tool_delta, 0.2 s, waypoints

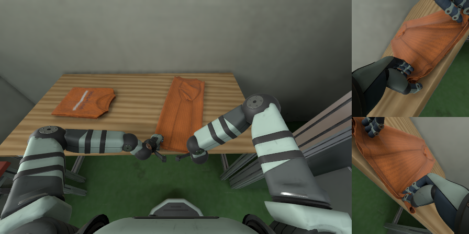R 84 665 297, 1 100 3, 3 -3 100, 0, tips 12 29 104, 18 39 104, 3 41 106, -11 39 102. L -88 663 320, 4 99 10, -26 10 -96, 37, tips 13 -15 104, 18 -64 105, 4 -64 105, -11 -65 102. Base. Head 0 52. Camera 688, 0 79 61, 100 0 0

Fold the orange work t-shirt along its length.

R500501500t506538478i496477486m501487492r500501500 L500501510501500500500t500500500i500500500m500500500r499500501 B499500500 E501500
